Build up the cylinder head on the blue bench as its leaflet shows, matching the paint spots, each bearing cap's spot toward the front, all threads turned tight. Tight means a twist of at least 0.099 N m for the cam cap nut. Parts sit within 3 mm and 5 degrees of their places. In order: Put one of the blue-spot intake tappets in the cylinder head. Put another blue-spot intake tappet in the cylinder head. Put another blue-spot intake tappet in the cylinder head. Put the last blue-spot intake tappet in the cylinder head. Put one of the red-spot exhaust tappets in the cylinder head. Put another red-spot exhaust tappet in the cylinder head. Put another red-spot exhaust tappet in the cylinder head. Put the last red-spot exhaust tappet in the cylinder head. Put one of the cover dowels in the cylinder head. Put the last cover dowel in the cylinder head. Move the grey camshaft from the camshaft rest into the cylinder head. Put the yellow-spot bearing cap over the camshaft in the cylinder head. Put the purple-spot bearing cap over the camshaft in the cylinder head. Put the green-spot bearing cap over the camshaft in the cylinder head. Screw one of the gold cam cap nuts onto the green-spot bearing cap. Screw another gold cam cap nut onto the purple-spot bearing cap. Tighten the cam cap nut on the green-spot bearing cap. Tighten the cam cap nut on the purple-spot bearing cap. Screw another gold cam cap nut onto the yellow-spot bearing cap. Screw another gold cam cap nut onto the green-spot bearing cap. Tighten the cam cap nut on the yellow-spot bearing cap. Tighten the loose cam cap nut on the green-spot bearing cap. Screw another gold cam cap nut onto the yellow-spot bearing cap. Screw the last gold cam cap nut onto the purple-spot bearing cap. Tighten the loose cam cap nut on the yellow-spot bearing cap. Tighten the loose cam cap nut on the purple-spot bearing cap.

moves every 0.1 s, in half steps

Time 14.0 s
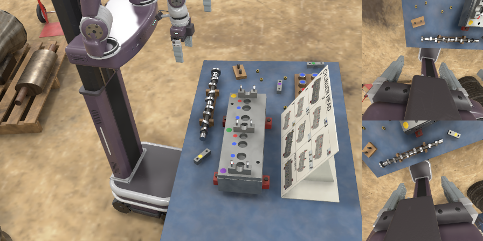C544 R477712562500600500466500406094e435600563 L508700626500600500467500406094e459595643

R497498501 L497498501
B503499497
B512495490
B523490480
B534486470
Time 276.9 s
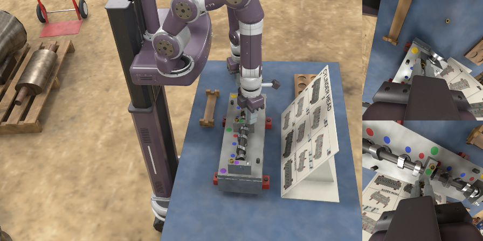C544 R532753506500600500461500592012e524626510 L529753556500600500598500519012e519628573

hold
hold
R498498504501550498500 L496498503500536500500
R498498504501600498500 L496498503500574500500
R498498504502616501500 L496498503500586500500
R498498504502616501500 L496498503500588500500
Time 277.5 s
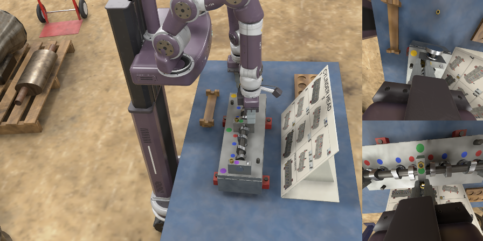C544 R532753506500600500520500598012e524626510 L529753556500600500597500475012e519628573

R499498502500616500500 L498498504500588500500
R497498501498616499500 L496498503500586500500
R497498501500616500500 L496498503500586500500
R497498501500614500500 L496498503500586500500
R497498501500614500500 L496500503500586500500
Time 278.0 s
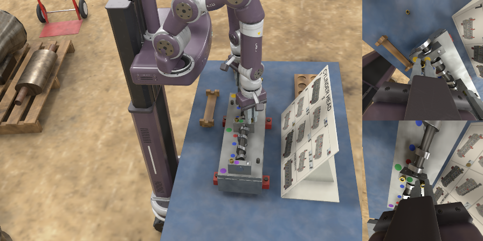C544 R533753506500600500597500525012e524626510 L529753556500600500546500411012e519628573

R497498501500616500500 L498500504500586500500
R497498501500616500500 L498500504501586498500
R496498500500614500500 L498500504501588498500
R496498500500614500500 L496500503502588501500
R495498502500616500500 L496500503502586501500
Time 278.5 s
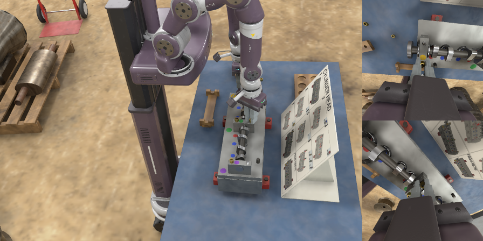C544 R533753506501600500564500423012e524626510 L529753556500600500465500406012e519628573

R496498500500616500500 L496500503500586500500
R495498502502614501500 L498500504500586500500
R495498502502614501500 L498500504500586500500
R495498502502616501500 L498500504501586498500
R495498502502616501500 L498500504501586498500
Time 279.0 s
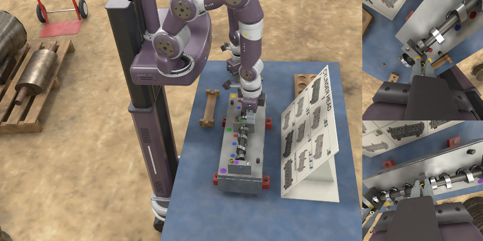C544 R533753506500600500459500409012e523626510 L529753556500600500407500463012e519628573

R495498502500610500500 L496500503500584500500
R495498502500590500500 L496500503500574500500
R495498504500566500500 L498500504500560500500
R495498504500542500500 L498500504501542498500
R495498504500524500510 L498500504501526498510
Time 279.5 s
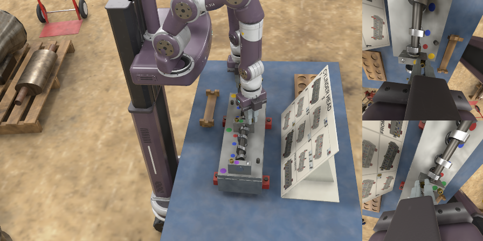C544 R533753506500600500407500463012e524626510 L529753556500600500403500525012e519628573

R495498504500510500500 L498498504500512500500
hold
hold
R499498502500492500500 L498500499500496500500
R499498502500450500500 L497500501500480500500
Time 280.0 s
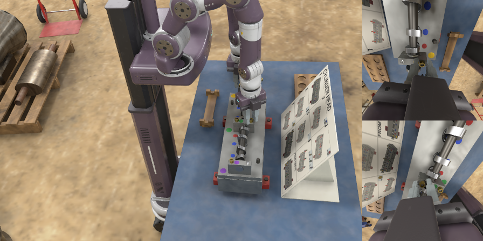C544 R532753506500600500406500467022e524626510 L529753556500600500404500530022e519628573

R499498502500404500500 L499498502500460500500
R499498502500386500500 L499498502500452500500
R496498503498384499500 L498498504500452500500
R496500503498384499500 L498498504500452500500
R499500502499384502500 L499498502498452499500
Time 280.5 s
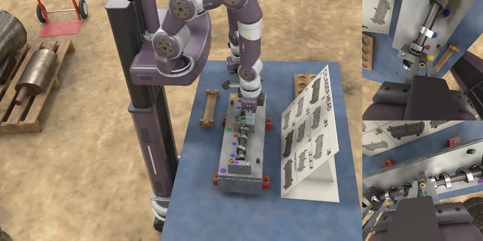C544 R532753506500600500471500404022e523626510 L529753556500600500400500491022e519628573

R499498502500386500500 L499498502498452499500
R498498504500388500500 L499500502500450500500
R499498502500402500500 L499500502500440500500
R499498502498422499484 L496498503500434500484
R498496504498456499500 L496498503500456500500
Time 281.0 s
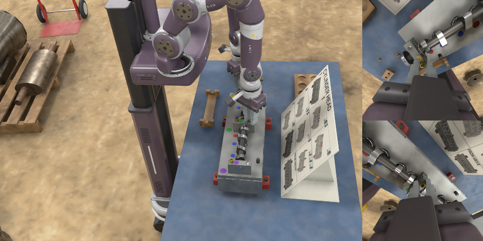C544 R532753506500600500571500430013e524626510 L529753555500600500422500437013e519628573

R498496504500486500500
hold
hold
hold
R498496504500540500500 L496498503500540500500
